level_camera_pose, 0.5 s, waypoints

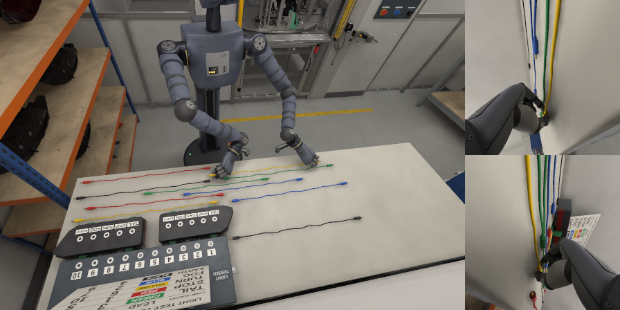R -35 897 555, -79 59 -17, 19 -4 -98, 2, tips 14 35 124, 16 59 126, 6 44 74, -10 40 66, -21 39 59. L 498 897 656, 80 59 13, -19 4 98, 1, tips 14 -36 124, 16 -59 126, 6 -44 73, -10 -40 65, -21 -39 59. Base. Camera 908, 5 79 61, 100 -6 0
R491724389421559483519496402002t500500500i500500500m500500500r500500500l500500500 L625724414580559513481504598001t500500500i500500500m500500500r500500500l500500500 B500500500

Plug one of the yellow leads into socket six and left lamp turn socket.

R491725389421559483519497402000t502513496i503485495m500500495r500500495l501501495 L625725414580559514481503598000t502488497i502512495m500500494r500500494l501500496
